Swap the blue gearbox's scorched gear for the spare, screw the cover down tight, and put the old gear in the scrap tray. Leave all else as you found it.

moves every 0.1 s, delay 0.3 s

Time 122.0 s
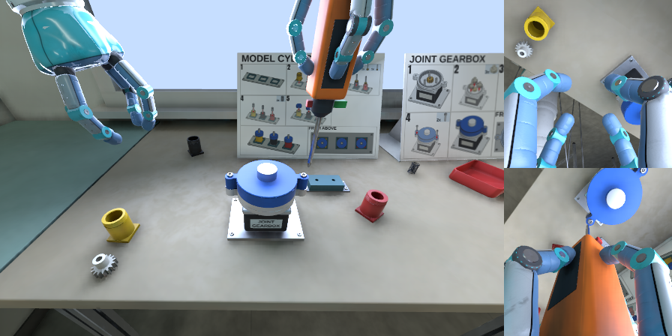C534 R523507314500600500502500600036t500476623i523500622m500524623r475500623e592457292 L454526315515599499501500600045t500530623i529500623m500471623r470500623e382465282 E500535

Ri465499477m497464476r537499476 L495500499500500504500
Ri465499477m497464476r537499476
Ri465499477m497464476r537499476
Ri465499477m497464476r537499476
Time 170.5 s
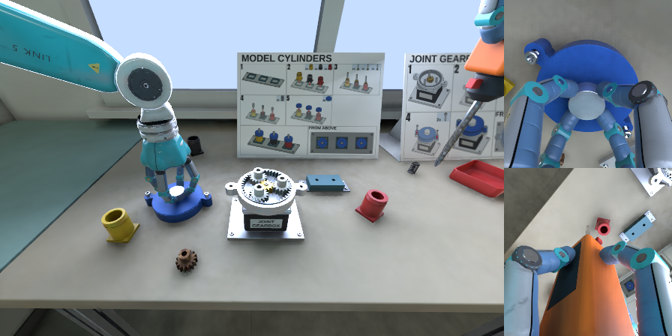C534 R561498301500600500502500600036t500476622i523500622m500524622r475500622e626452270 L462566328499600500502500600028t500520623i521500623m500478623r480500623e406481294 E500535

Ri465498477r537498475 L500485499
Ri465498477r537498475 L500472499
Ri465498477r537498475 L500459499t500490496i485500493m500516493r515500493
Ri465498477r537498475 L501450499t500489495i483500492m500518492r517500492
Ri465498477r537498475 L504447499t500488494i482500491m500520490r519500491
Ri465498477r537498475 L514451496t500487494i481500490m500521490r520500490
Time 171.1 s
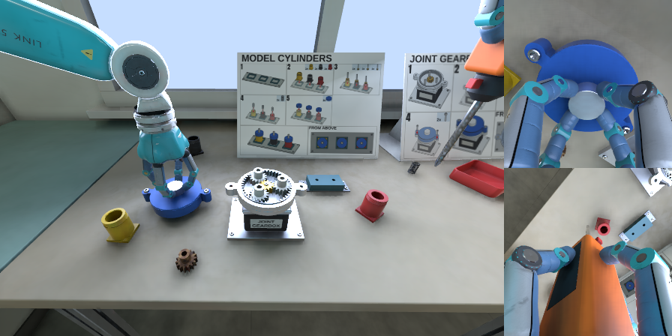C534 R561498301500600500502500600036t500476622i523500622m500524622r475500622e626452270 L462558327499600500502500600028t500520623i521500623m500478623r480500623e403475294 E500535

Ri465498477r537498475 L529459493
Ri465498477r537498475 L542473490
Ri465498477r537498475 L548486488500499500500
Ri465498477r537498475 L551494487
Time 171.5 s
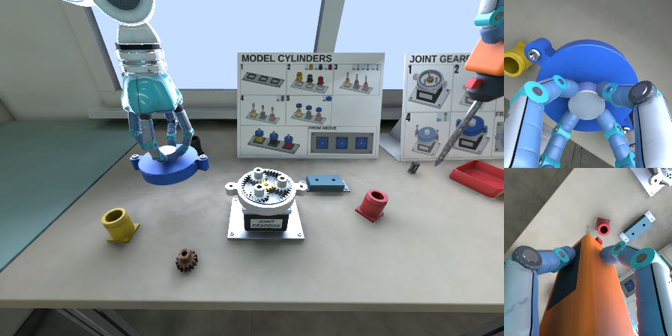C534 R561498301500600500502500600036t500476622i523500622m500524622r475500622e626452270 L466537326500600500503500600028t500520623i521500623m500478623r480500623e405464295 E500535

Ri465498477r537498475 L552498487
Ri465498477r537498475 L550498488
Ri465498477r537498475 L545498488
Ri465498477r537498475 L535497491
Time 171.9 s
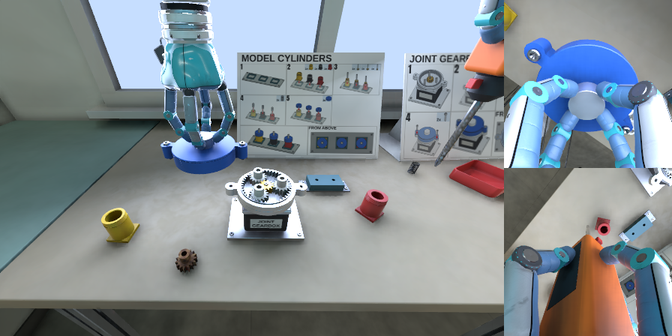C534 R561498301500600500502500600036t500476622i523500622m500524622r475500622e626452270 L487532321500600499502501600028t500520623i521500623m500478623r480500623e423464299 E500535

Ri465498477r537498475 L525498493
Ri465498477r537498475 L515498495
Ri465498477r537498475
Ri465498477r537498475
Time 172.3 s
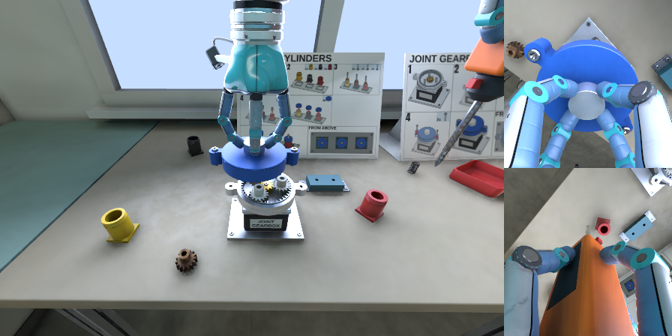C534 R561498301500600500502500600036t500476622i523500622m500524622r475500622e626452270 L505532317500600499502501600028t500520623i521500623m500478623r480500623e437465299 E500535

Ri465498477r537498475
Ri465498477r537498475
Ri465498477r537498475 L500498499501500500500
Ri465498477r537498475 L500502499500500500500
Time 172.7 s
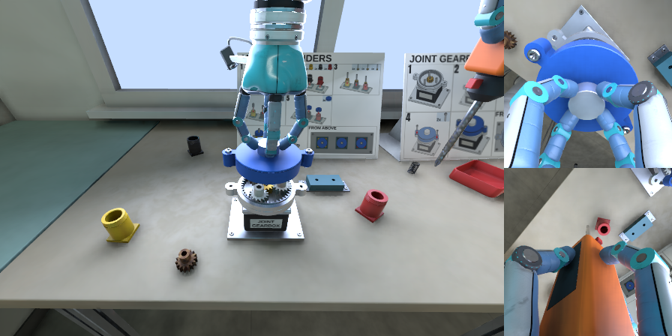C534 R561498301500600500502500600036t500476622i523500622m500524622r475500622e626452270 L508532316500600499502501600028t500520623i521500623m500478623r480500623e439465299 E500535

Ri465498477r537498475 L500510500i481499490r519499491
Ri465498477r537498475 L500514500499500501500
Ri465498477r537498475 L500513500499500501500
Ri465498477r537498475 L500510499
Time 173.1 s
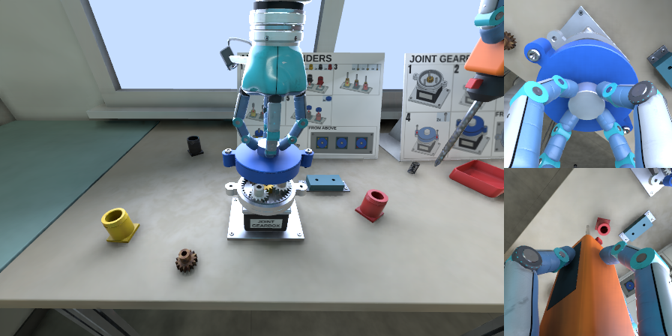C534 R561498301500600500502500600036t500476622i523500622m500524622r475500622e626452270 L508534316500600499502501600028t500520623i521500623m500478623r480500623e439467299 E500535

Ri465498477r537498475 L500507498i481499490r519499490
Ri465498477r537498475 L499506499i481499490r519499490
Ri465498477r537498475 L500506499i481499490r519499490
Ri465498477r537498475 L500506499i481499490r519499490
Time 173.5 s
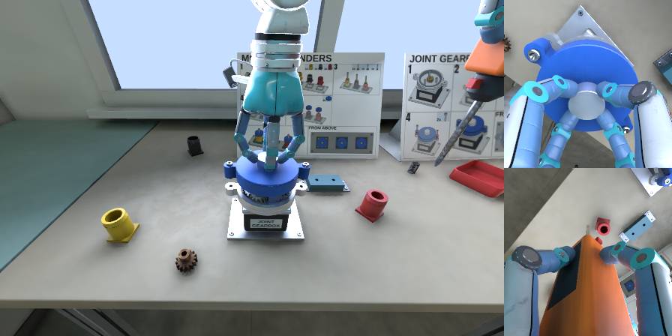C534 R561498301500600500502500600036t500476622i523500622m500524622r475500622e626452270 L508540316499600498502502600028t500520623i521500623m500478623r480500623e440470298 E500535

Ri465498477r537498475 L500505499i481499490r519499490
Ri465498477r537498475 L500504499i481499490r519499491
Ri465498477r537498475 Li480499490r519499491
Ri465498477r537498475 Li480498490r519498491
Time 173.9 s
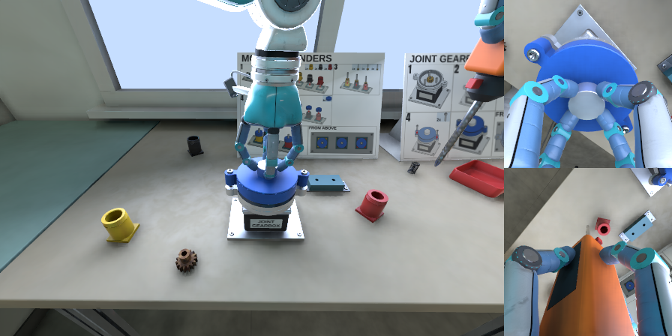C534 R561498301500600500502500600036t500476622i523500622m500524622r475500622e626452270 L508544316499600498502502600028t500520623i521500623m500478623r480500623e441472298 E500535

Ri465498477r537498475 Li480498490r519498491
Ri465498477r537498475 Li480498490r519498491
R500497499500493500500i465498477r537498475 Lt500494497i490499496m500511496r510499496
R500497499500482500500i465498477r537498475 Lt500499500i499500500m500501500r501500500
R500498499500471500500i465498477r537498475 Lt500502500i501500500m500499500r499500500
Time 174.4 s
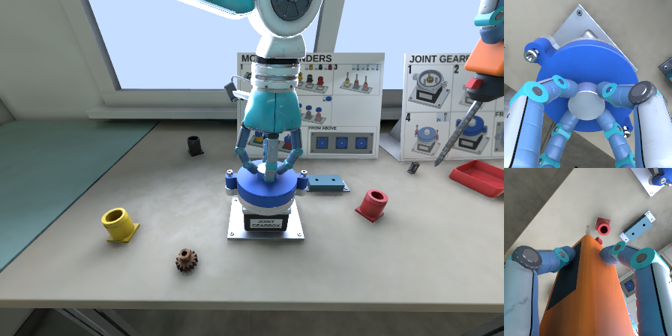C534 R561498301500600500502500600036t500476622i523500622m500524622r475500622e626452270 L508545317499600498502502600028t500519623i521500623m500478623r480500623e441473298 E500535

R500498499500461500500i465498477r537498475 Lt500503500i502500500m500497500r497500500
R500498499500455501500i465498477r537498475 L499495499t500504500i503500500m500497500r496500500
R499498499500454501500i465498477r537498475 L499487499t500507500i507500500m500493500r492500500
R499497498500454500500i465498477r537498475e500502501 L499482499500500499500t500506500i506500500m500495500
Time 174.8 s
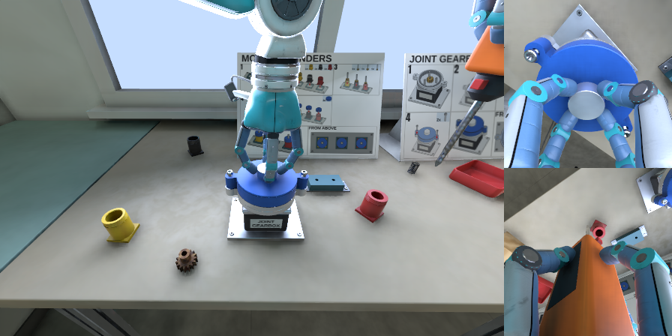C534 R561498301500600500461500592036t500476622i523500622m500524622r475500622e626454270 L508544317499600498502502600032t500522623i523500623m500476624r478500623e441473298 E500535

R500497498500453500500i465498477r537498475 L498483498500500497500t500505500
R500498499500453500500i465498477r537498475 L496485497500500493500
R500498499500454500500i465498477r537498475 L495487497500500488500
R499498499500454500500i465498477r537498475 L493488497500500484500
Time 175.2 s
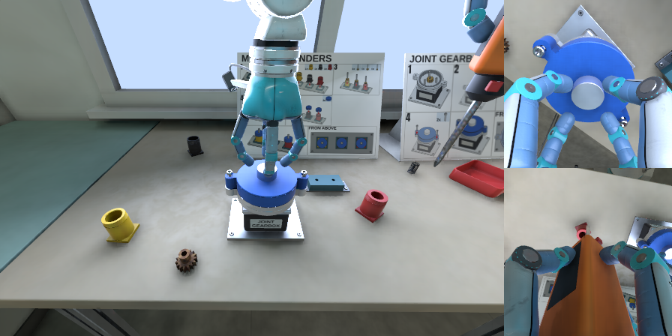C534 R561498301500600500411500545036t500476622i523500622m500524622r475500622e626456271 L507539316501600498502502600044t500529623i529500623m500471624r471500623e438469299 E500535

R499497499501453500500i465498477r537498475 L491487496500500483500
R500498498501453500500i465498477r537498475 L491486495500500482500
R500498498500453500500i465498477r537498475e501502500 L492487495500500482500
R500498499500458500500i465498477r537498475 L492487495499500482500
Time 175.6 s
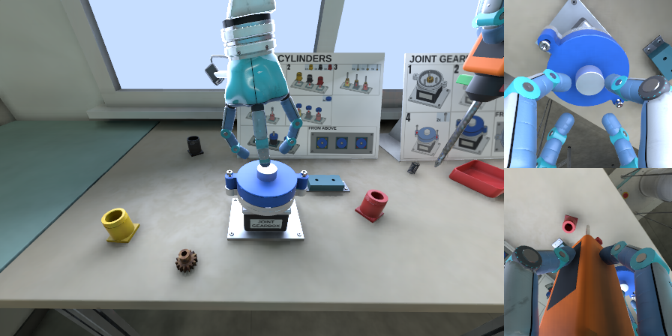C534 R561498301500600500403500476036t500476622i523500622m500524622r475500622e626459272 L505534315522597498502501600046t500530623i530500623m500471624r470500623e424470299 E500535

R500497499500465500500i465498477r537498475 L491487495499499483500e465508490
R494497500500474500500i465498477r537498475 L492487496500499483500
R484498501500484500500i465498477r537498475 L492487496500500482500
R473498504500488500500i465498477r537498475 L491487496500500482500
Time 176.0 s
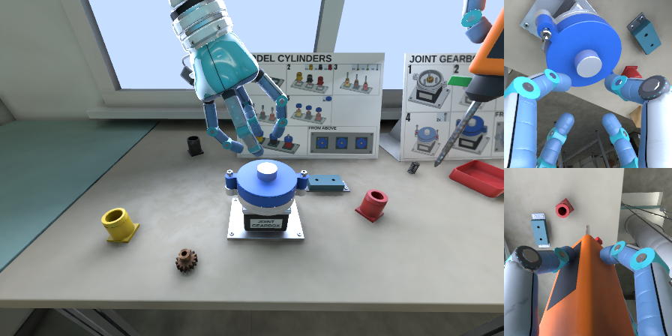C534 R561498301500600500436500423036t500476622i523500622m500524622r475500622e625460272 L502528314547588498502501600046t500530623i530500623m500470624r470500623e407473295 E500535

R464497506500486500500i465498477r537498475e474495522 L491487496500500482500
R459497506501484500500i465498477r537498475e468490523 L492487496500500482500
R458497506501483500500i465498477r537498475e464494523 L493487495500500482500
R458498506500483500500i465498477r537498475e462499522 L493488496500499484500
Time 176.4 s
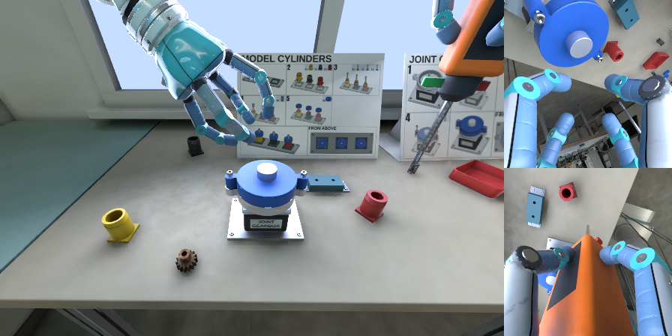C534 R550498303500600499456499410036t500476622i523500622m500524622r475500622e617460280 L499523313569572498502501600046t500530623i530500623m500470624r470500623e393480289 E500535

R458498507500484500500i465498477r537498475e463500519 L493490497500499486500
R461498506500485501500i465498477r537498475 L495491497500500488500
R467498505500487501500i465498477r537498475 L496494497500500491500
R474497504501489500500i465498477r537498475 L498495498501500495500
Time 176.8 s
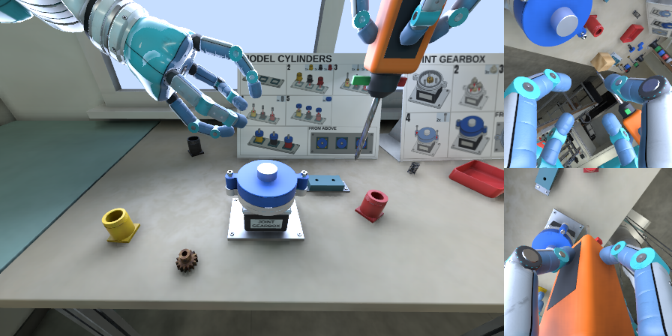C534 R531498307500600500480500402036t500476622i523500622m500524622r475500622e600459290 L496518312585553499501500600046t500530623i530500623m500470624r470500623e385488282 E500535

R482498502501492500500i465498477r537498475
R489498500500496500500i465498477r537498475
R496497499500498501500i465498477r537498475
R499497499i465498477r537498475
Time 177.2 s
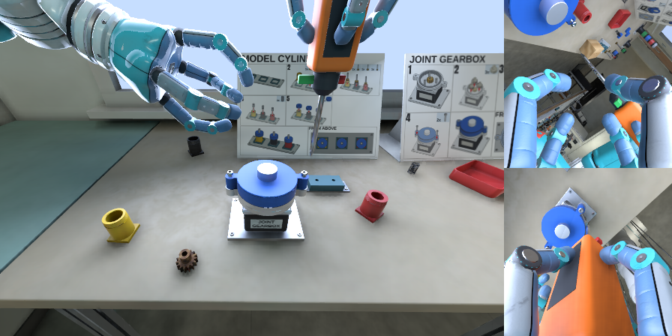C534 R520498309500600500497500400036t500476622i523500622m500524622r475500622e589459294 L495516311589546499501500600046t500530623i530500623m500470624r470500623e382492279 E500535

Ri465498477r537498475
Ri465498477r537498475
Ri465498477r537498475
Ri465498477r537498475 L502499499
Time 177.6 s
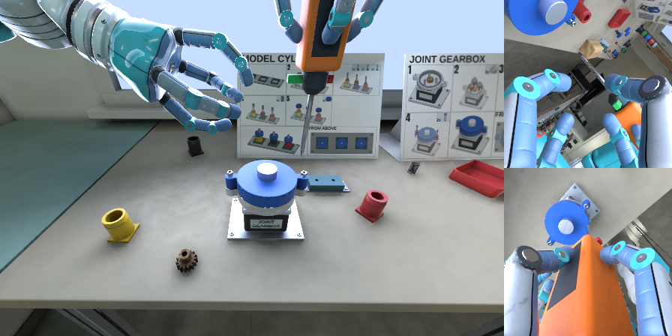C534 R518498310500600500499500400036t500476622i523500622m500524622r475500622e588459294 L495516311589546499501500600046t500530623i530500623m500470624r470500623e382492279 E500535

Ri465498477r537498475 L511498499
Ri465498477r537498475 L519497500
Ri465498477r537498475 L520497500
Ri465498477r537498475 L517498500
Ri465498477r537498475 L514498500
Ri465498477r537498475 L512499499
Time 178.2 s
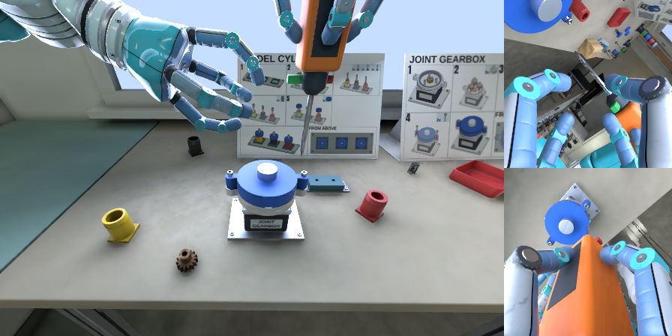C534 R518498310500600500499500400036t500476622i523500622m500524622r475500622e588459294 L500515312589546499502500600046t500530623i530500623m500470624r470500623e387491283 E500535

Ri465498477r537498475 L512498498
Ri465498477r537498475 L511498498
Ri465498477r537498475 L507499498
Ri465498477r537498475 L500499499
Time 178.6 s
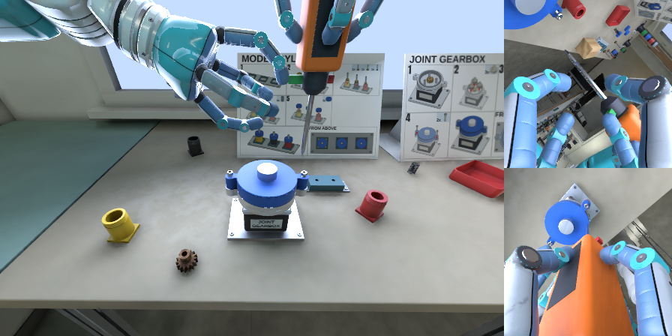C534 R519498310500600500498500400036t500476622i524500622m500524622r475500622e588459294 L506515312589546499502500600046t500530623i530500623m500470624r472500622e392491286 E500535

Ri465498477r537498475 L487499499r497500501
Ri465498477r537498475 L474499499
Ri465498477r537498475 L465500499500500505500r499500500
R500498499i465498477r537498475 L463502500500500510500
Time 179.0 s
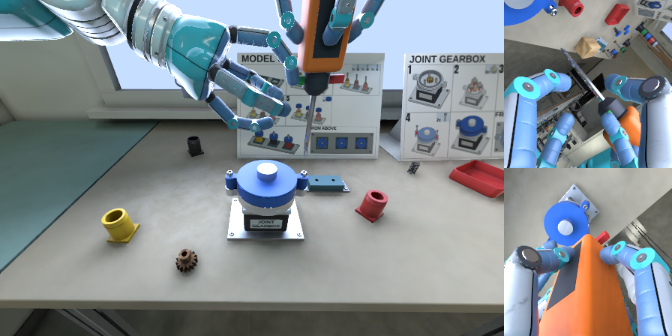C534 R518498310500600500499500400036t500476622i523500622m500524622r475500622e588459294 L508515312589546499502500600046t500530623i530500623m500470624r472500623e391491285 E500535

R504503502i465498477r537498475 L467503501500500514500
R506508506i465498477r537498475 L471504501500500518500
R507509508i465498477r537498475 L472504501500500519500
R507509508i465498477r537498475 L471504501500500519500
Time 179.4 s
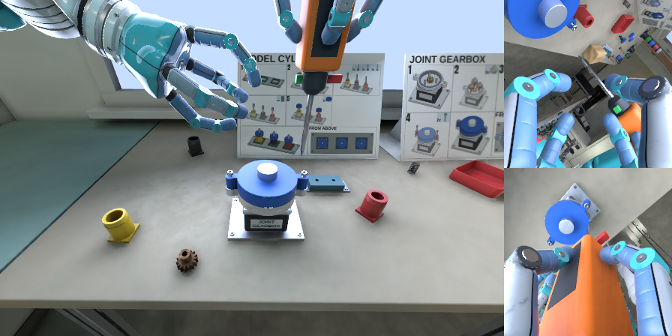C534 R518499310500600500499500400036t500476622i523500622m500524622r475500622e589459294 L493517312584554499501500600046t500530623i530500623m500470624r470500623e382485281 E500535

R505508507i465498477r537498475 L471505501500500519500
R504506505i465498477r537498475 L472505501500500519500
R503503502i465498477r537498475 L472505501500500519500
Ri465498477r537498475 L472505500500501519500
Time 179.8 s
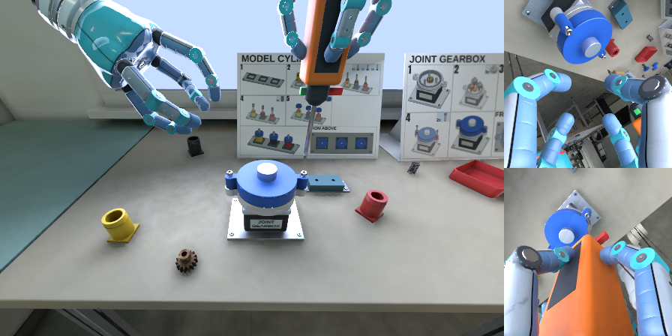C534 R521504314500600500499500400036t500476622i523500622m500524622r475500622e590462294 L479520313565576500501500600046t500530623i530500623m500470624r470500623e380475281 E500535

Ri465498477r537498475 L472504501500500518500
Ri465498477r537498475 L472504501500500518500
Ri465498477r537498475 L472505501500500519500
Ri465498477r537498475 L473506501500500519500
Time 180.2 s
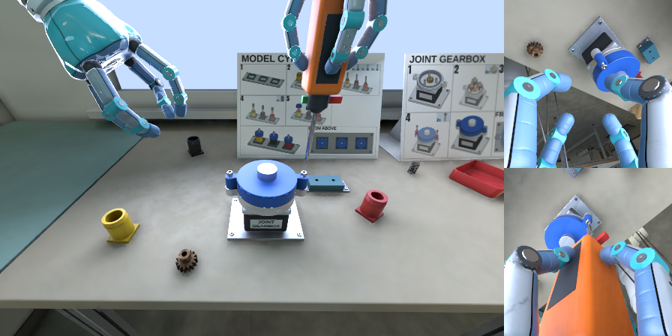C534 R522506315499600500499500400036t500476622i523500622m500524622r475500622e591463294 L467523314541591500501500600046t500530623i530500623m500470624r470500623e380468281 E500535

Ri465498477r537498475 L476505501500500517500
Ri465498477r537498475 L479503500500500514500
Ri465498477r537498475 L483502500500500511500
Ri465498477r537498475 L489501499500500508500
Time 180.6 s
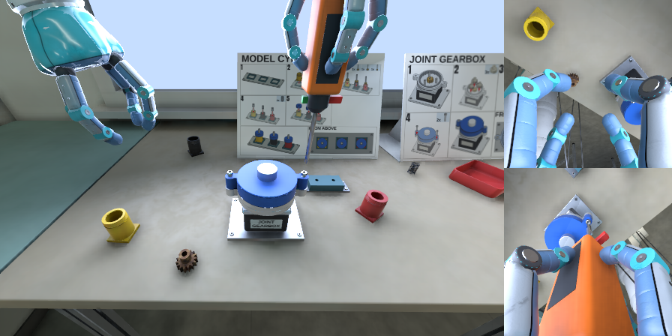C534 R522506315499600500499500400036t500476622i523500622m500524622r475500622e591463294 L454526315515599500501500600046t500530623i530500623m500470624r470500623e382464282 E500535

Ri465498477r537498475 L495500499
Ri465498477r537498475
Ri465498477r537498475
Ri465498477r537498475
